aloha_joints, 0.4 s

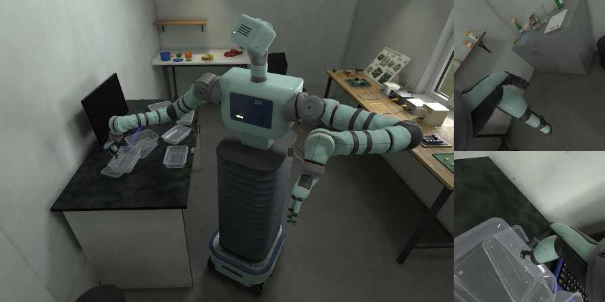R joints -7 48 28 86 59 -93 68, 305 -656 79, -9 18 -98, 44 -88 -20, 0, tips 13 34 104, 16 43 105, 3 42 105. L joints 38 90 -26 134 89 -84 83, 419 300 303, 0 0 -100, -100 0 0, 81, tips 13 10 103, 18 -89 104, 3 -90 105. Torso joints 280. Base. Camera 981 372 881, -72 -39 -57, -48 88 0
[0.663, 1.579, -0.454, 2.331, 1.554, -1.465, 1.454, 1.00, 0.013, 0.010, 0.103, 0.018, -0.089, 0.104, 0.003, -0.090, 0.105, -0.119, 0.832, 0.495, 1.506, 1.030, -1.619, 1.191, 0.00, 0.013, 0.034, 0.104, 0.016, 0.043, 0.105, 0.003, 0.042, 0.105, 0.280, 0.000, 0.000, 0.000]

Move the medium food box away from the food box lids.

[0.663, 1.579, -0.453, 2.331, 1.554, -1.464, 1.453, 1.00, 0.013, 0.010, 0.103, 0.018, -0.089, 0.104, 0.003, -0.089, 0.105, -0.189, 0.774, 0.404, 1.757, 1.066, -1.631, 1.113, 0.00, 0.014, 0.048, 0.098, 0.017, 0.033, 0.101, 0.004, 0.037, 0.102, 0.280, 0.000, 0.000, 0.000]
